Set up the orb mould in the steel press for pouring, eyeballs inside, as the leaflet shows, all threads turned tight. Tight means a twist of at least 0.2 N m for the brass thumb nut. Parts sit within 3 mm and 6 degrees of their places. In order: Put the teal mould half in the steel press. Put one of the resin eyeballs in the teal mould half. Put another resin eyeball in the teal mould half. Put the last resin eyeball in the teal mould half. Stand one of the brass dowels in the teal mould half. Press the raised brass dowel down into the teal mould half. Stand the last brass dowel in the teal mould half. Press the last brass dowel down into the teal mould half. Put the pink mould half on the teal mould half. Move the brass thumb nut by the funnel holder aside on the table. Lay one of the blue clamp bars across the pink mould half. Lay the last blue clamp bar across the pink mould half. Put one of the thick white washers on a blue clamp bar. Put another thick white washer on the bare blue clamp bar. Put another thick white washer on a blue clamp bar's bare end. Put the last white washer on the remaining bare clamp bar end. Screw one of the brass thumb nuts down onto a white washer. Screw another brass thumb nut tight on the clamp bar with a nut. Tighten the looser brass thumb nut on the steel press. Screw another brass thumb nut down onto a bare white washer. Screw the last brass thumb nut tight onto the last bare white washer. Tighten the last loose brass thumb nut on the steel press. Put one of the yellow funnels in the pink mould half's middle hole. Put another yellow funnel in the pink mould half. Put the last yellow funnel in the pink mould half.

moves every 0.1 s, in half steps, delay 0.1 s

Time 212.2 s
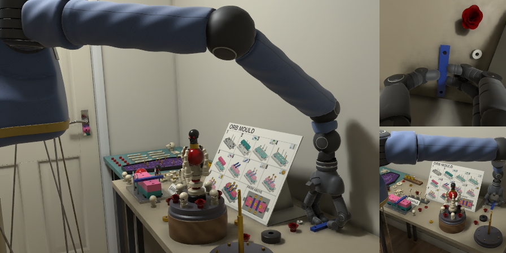C509 R597626539500600500450500586012t500483657i515517659m485516659e520484485

R498480502
R496472501
R496454501
R498436500
R496412497500502500500
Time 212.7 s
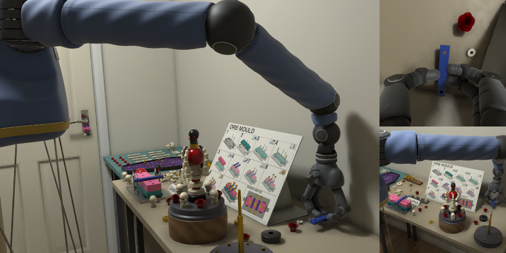C509 R597619539500600500450500586012t500483658i515517659m485516659e520481482

R492396497e495450479
R490386497e493444479
R486382496498502502500
R481384495
R475388494500502502500e486450474
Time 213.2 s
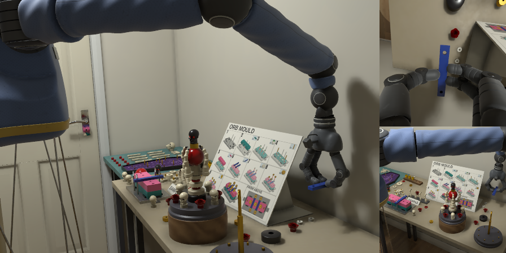C509 R595592537501600500451501587012t500483658i515517659m485516659e517467474

R469388493500502500500e481450467
R461390492e481454469
R448394496498502502500e479456468
R438404498
R426418505500502502500
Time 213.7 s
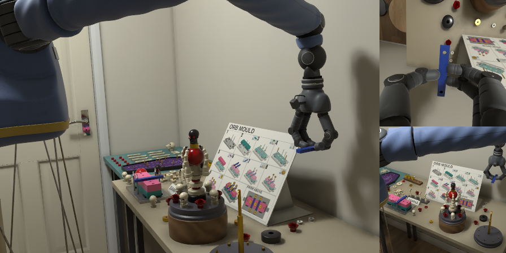C509 R585564536502600499453501588012t500483658i515517659m485516659e510453463

R415428511500502502500e473474464
R404446522e477458476
R396460531499502504500e479436489
R391478540e484432500
R392492544500502502500e490460500
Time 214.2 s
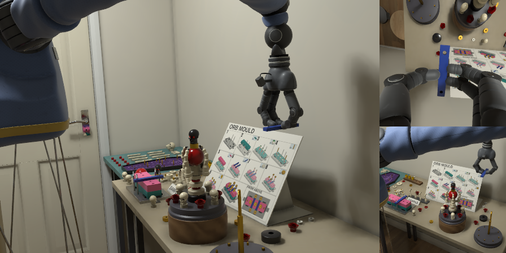C509 R561549540502600499454501589012t500483658i515517659m485516659e502441454

R393504548500502502500e499490504
R395512551e507504509
R398518555500502502500e513504518
R398520559
R401522562500502502500
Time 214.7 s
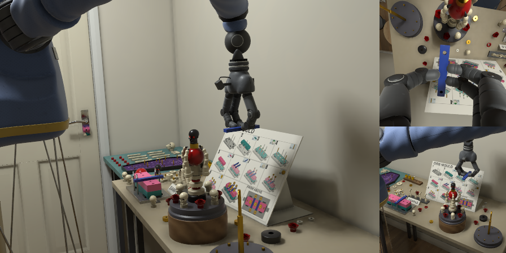C509 R535552553502600498456502590012t500483658i515517659m485516659e502435456

R403526562
R405528562500502502500e531508549
R405530562e534506558
R407530565502502502500e535510564
R411532565e536516570
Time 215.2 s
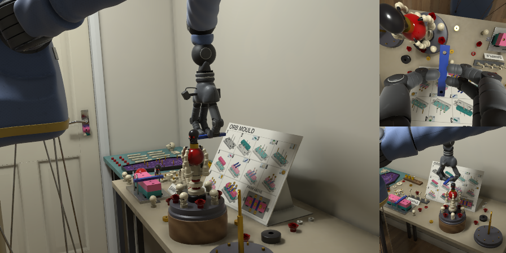C509 R508561571501600498457503590012t500483658i515517659m485516659e513436474

R411534565i500484492m500483490e536518580
R411536567500502500500
R415536568
R414538570500502502500
R418536570e530532606
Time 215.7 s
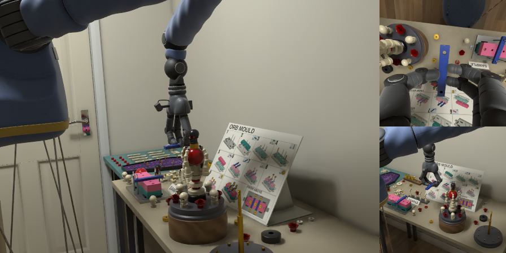C509 R488570587502600497459503591011t500483658i515517659m485516659e522440496

R420536573502502500500e525532613
R422538573e518536620
R424540575500502500500e513544623
R429538578e505544622
R433538583e500544619
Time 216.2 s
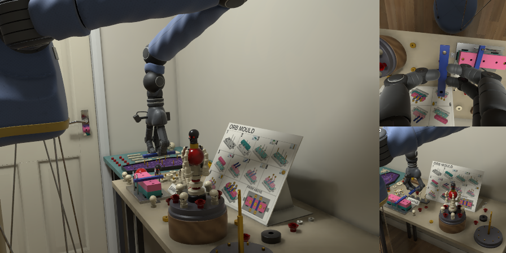C509 R466582609502600497460504592011t500483658i515517659m485516659e528451539

R436538587500502500500e494544618
R446536591e487546611
R455538594502502500500e483542601
R468536590502502500500
R482532580
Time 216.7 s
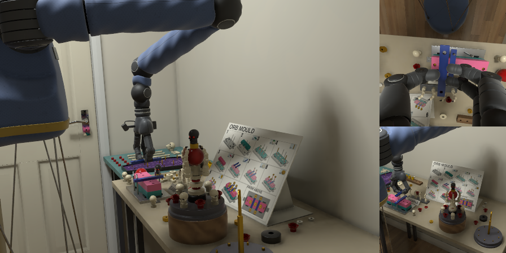C509 R454592630501600496462504592011t500483658i515517659m485516659e525460566

R490530563
R498524538
R499518518
R499508506
hold
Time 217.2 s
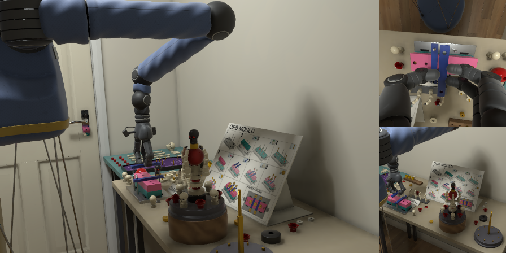C509 R453599642501600497462504592011t500483658i515517659m485516659e521468578

hold
R498498502
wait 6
R498500500
hold
R498498502
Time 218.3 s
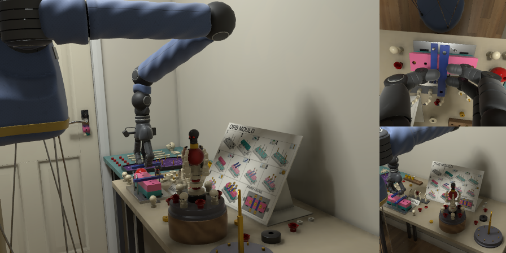C509 R453600642501600497462503592011t500483658i515517659m485516659e522468578

hold
hold
R495498507
R492500513
R487504520
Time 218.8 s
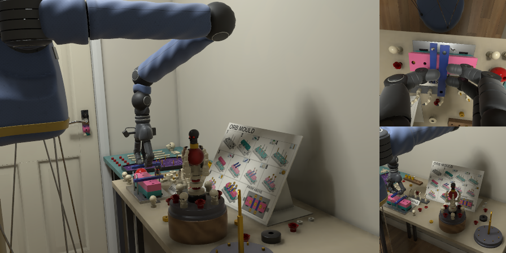C509 R453600643501600497462503592011t500483658i515517659m485516659e521468578

R484506526
R486508522e492508525
R492510515e494508513
R495508507e500510500
R498504502e501508496
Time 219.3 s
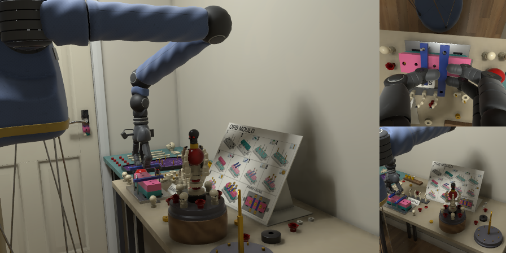C509 R450602648501600497462503592011t500483658i515517659m485516659e519471584

R496504499e500504498
hold
hold
hold
hold
hold
